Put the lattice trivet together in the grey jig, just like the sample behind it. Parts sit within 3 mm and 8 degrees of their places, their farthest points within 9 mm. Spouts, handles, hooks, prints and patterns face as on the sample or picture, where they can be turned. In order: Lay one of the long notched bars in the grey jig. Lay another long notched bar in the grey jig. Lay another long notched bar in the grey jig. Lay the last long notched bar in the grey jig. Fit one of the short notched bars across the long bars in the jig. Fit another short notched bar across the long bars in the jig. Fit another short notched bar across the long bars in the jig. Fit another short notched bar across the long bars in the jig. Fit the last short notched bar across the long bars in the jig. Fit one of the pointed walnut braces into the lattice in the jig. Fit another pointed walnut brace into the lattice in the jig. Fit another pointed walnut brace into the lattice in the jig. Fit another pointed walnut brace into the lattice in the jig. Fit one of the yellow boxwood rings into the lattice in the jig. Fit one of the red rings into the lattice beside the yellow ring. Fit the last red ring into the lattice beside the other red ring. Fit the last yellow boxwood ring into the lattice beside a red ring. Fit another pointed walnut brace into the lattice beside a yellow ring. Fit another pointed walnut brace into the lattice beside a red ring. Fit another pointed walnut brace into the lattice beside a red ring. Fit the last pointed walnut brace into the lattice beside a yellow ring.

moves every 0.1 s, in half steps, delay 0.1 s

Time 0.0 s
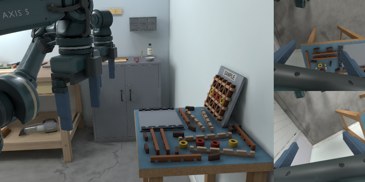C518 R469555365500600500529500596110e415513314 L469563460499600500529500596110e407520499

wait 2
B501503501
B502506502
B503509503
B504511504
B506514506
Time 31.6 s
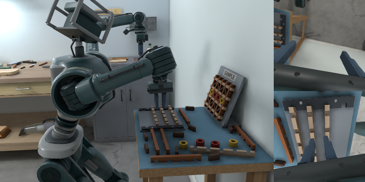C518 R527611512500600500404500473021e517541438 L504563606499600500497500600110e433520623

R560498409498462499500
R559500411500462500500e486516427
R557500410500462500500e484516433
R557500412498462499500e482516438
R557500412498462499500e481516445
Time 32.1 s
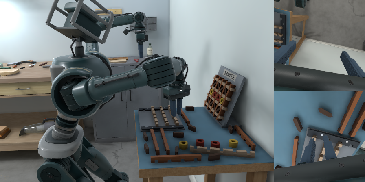C518 R542611488500600500418500443021e513546419 L504562606499600500497500600110e433520623

R559500413500462500500e481516451
R559500413500462500500e482516455
R559500411500462500500e481514459
R557500412498462499500
R557500412498462499500
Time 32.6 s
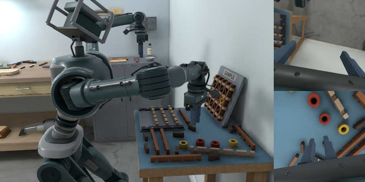C518 R557611465500600500442500419021e508550408 L504563606499600500497500600110e433520623

R557502412500462500500
R558510414500462500500
R554520419500462500500
R540534440498468499500e499516496
R524544462499476497500
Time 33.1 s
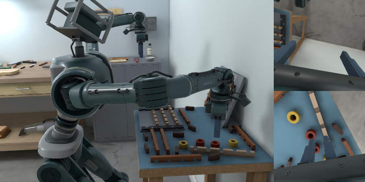C518 R570615444499600500471500404021e507555404 L504563606499600500497500600110e433520623

R512538485501486498500
R504524495
R502510501
hold
hold
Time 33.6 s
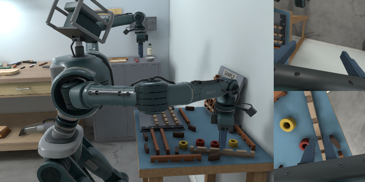C518 R572620442500600500477500403021e508558404 L504563606499600500497500600110e433520623

hold
R498518499
R497534501
R500538500497500501500
R502528501
R500518500500500500500
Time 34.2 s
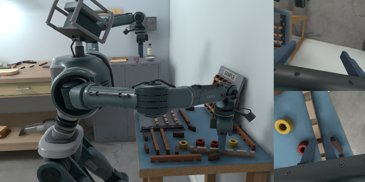C518 R572627442500600499477499403021e508561404 L504563606499600500497500600110e433520623

hold
hold
R500498500500500500479
hold
R500500500
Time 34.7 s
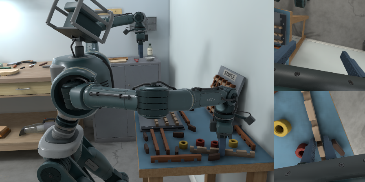C518 R572628442500600499477499403013e508561404 L504563606499600500497500600110e433520623

hold
hold
hold
R500474500
R496448505500502500500e497472501
R481430525499516502500
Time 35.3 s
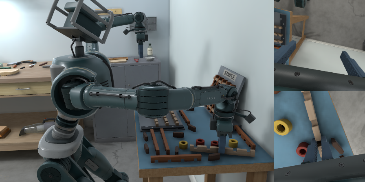C518 R572623442500600500476500403011e508559404 L504563606499600500497500600110e433520623

R462434548500528506500
R446452568499536508500
R436478579497538508500
R429494587497538509500e510482520
R431498588497538508500e512482526
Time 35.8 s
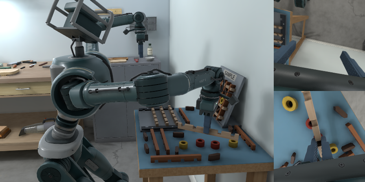C518 R558613460494600499448496414011e508552407 L504562606499600500497500600110e433520623

R431500586497538508500e515484531
R429502587497538508500e517488536
R431500588497538508500e519488541
R431500588495538507500e520488545
R431500588495538509500e521484554
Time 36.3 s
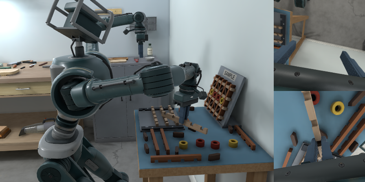C518 R540613482488599499423490437011e513549417 L504562606499600500497500600110e433520623

R431500586495536509500e520486558
R431500586495536507500e517484561
R429502587494538506500
R429500587493538508500
R431500586493538508500
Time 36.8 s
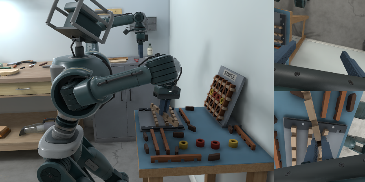C518 R521613505480598498408481466011e517545434 L504563606499600500497500600110e433520623

R431508586493536508500e508490579
R435516583494536506500
R449530565494532506500
R469540540494524504500
R483536517497514503500
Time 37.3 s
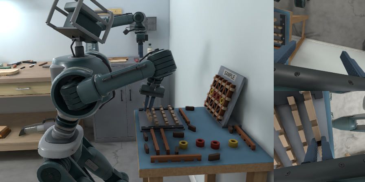C518 R507619523474597498404474495011e519546452 L504563606499600500497500600110e433520623

R492524506
R498512499
R500506500
R500502500
hold
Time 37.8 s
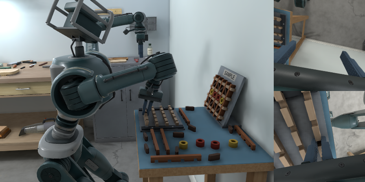C518 R506622524474597498403474497011e520547453 L504563606499600500497500600110e433520623

hold
R500502500
R500504500
R502506501
R502506501
R501504503
R501502504
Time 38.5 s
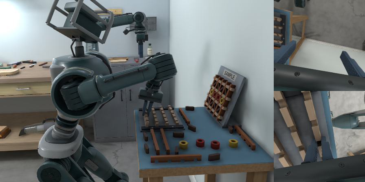C518 R506623524474597498404474497011e520548453 L504563606499600500497500600110e433520623

hold
R502502501
R502502501503500499500
R504502501503500497500
R504502501501500490500
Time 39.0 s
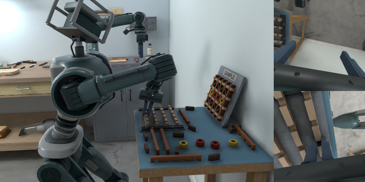C518 R506624524474597499403474497011e520548453 L504563606499600500497500600110e433520623

R502504501502500477500e488464509
R502506501501500468500
R502506501501500468500
R502506501501500473500
hold
